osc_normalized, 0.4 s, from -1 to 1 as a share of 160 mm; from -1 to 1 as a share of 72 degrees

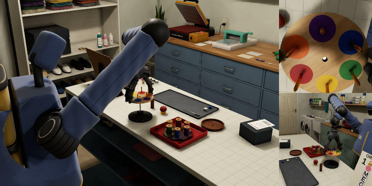R 625 232 141, -1 -2 -100, -96 -28 2, 145, tips 0 -86 177, 15 82 179, -15 82 180. Camera -105 -1404 899, 38 84 -38, 91 -41 -2

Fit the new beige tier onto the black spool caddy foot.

[-0.003, 0.000, -0.188, 0.000, 0.000, 0.000, -0.71, 0.000, 0.000, 0.000, 0.000, 0.000, 0.000, 0.000, 0.000, 0.000]
